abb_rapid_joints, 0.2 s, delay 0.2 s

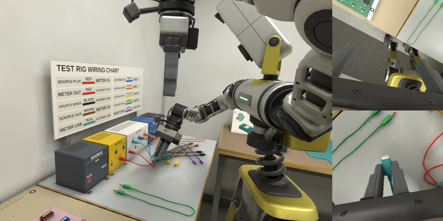R joints 38 48 -54 130 49 -77 23, 390 -107 107, 36 35 -86, 70 -72 0, 15. L joints 139 54 -102 106 -54 109 -125, 343 242 423, 0 0 -100, 0 -100 0, 110. Torso joints 480. Base. Camera 329 635 453, 5 -98 -20, -100 -7 6
T_ROB_R: MoveAbsJ [38.2,48.0,-54.4,129.9,48.6,-76.8,23.1], vmax, fine, tool0;
T_ROB_R: g_MoveTo 14.9;
T_ROB_L: MoveAbsJ [139.2,54.2,-101.5,106.0,-53.9,109.3,-124.9], vmax, fine, tool0;
T_ROB_L: g_MoveTo 110.0;
Set_torso [480.0];
Set_base [0.0,0.0,0.0];

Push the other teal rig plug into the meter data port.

T_ROB_R: MoveAbsJ [35.5,42.1,-52.7,130.0,32.5,-90.8,51.9], vmax, fine, tool0;
T_ROB_R: g_MoveTo 0.0;
Set_base [0.2,0.0,0.0];
